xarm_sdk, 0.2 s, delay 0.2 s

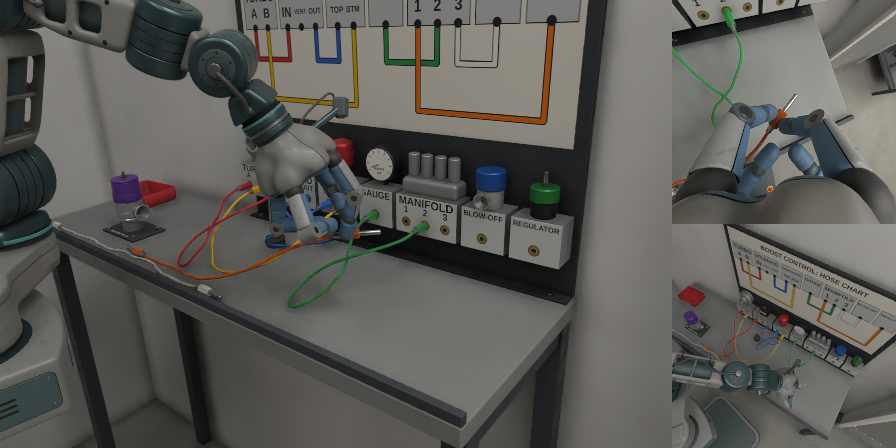R 496 -225 148, 41 -28 -87, -77 -62 -16, 27, tips 0 -25 162, 3 0 152, 0 20 124, -21 0 124. Base. Camera 60 -771 431, 57 74 -36, 78 -63 -5
arm.set_servo_cartesian([495.9, -224.6, 147.6, -169.6, -28.1, -56.1])
arm.set_gripper_position(141)
arm.move_thumb(0.0, -25.2, 161.8)
arm.move_index(2.6, 0.0, 152.2)
arm.move_middle(0.0, 20.4, 124.0)
arm.move_ring(-20.7, 0.0, 124.4)
base.move(0.0, 0.0, 0.0)

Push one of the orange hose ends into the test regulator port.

arm.set_servo_cartesian([541.3, -290.6, 174.9, -174.7, -28.4, -37.9])
arm.set_gripper_position(63)
arm.move_thumb(0.0, -13.3, 157.1)
arm.move_index(1.2, 0.0, 151.4)
arm.move_middle(0.0, 21.2, 124.7)
arm.move_ring(-20.5, 0.0, 123.9)
base.move(0.1, 0.0, 0.0)
